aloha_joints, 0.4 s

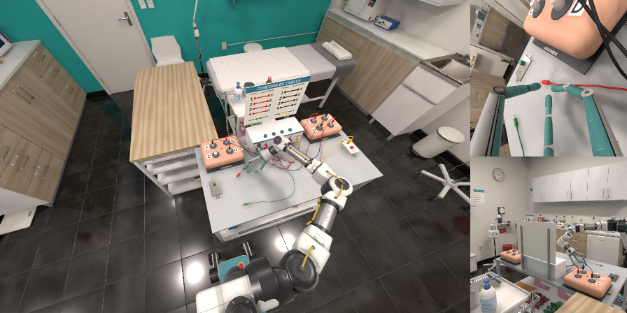R joints 86 61 -84 84 134 -73 99, 607 -234 45, -6 77 -64, 5 -64 -77, 23, tips 0 -26 200, 12 6 200, -11 7 200. Torso joints 263. Base. Camera 145 -29 974, 53 -14 -84, -27 -96 0
[1.499, 1.059, -1.468, 1.471, 2.341, -1.269, 1.734, 0.13, 0.000, -0.026, 0.200, 0.012, 0.006, 0.200, -0.011, 0.007, 0.200, 0.263, 0.000, 0.000, 0.000]

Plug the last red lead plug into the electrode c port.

[1.492, 0.945, -1.453, 1.342, 2.340, -1.400, 1.626, 0.13, 0.000, -0.026, 0.200, 0.012, 0.006, 0.200, -0.012, 0.007, 0.200, 0.263, 0.000, 0.000, 0.000]
